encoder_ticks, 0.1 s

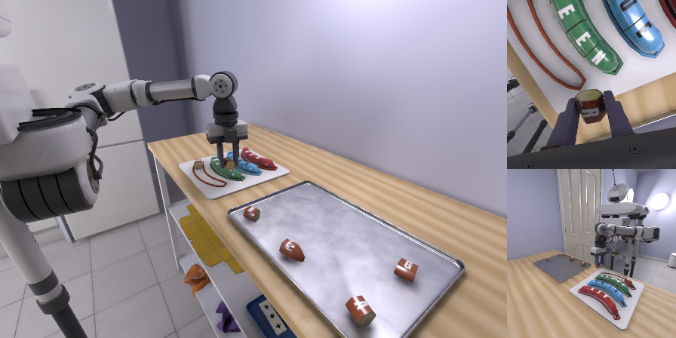R joints -82 100 78 120 76 95 61, 621 141 84, 0 0 -100, 98 -19 0, 33. Torso joints 568. Base. Camera 326 -458 379, 49 76 -43, 84 -55 -2
1119,3181,2937,3413,2907,3131,2742,33,568,0,0,2048

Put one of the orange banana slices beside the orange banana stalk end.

1043,3168,2932,3401,2922,3148,2838,32,568,0,0,2048
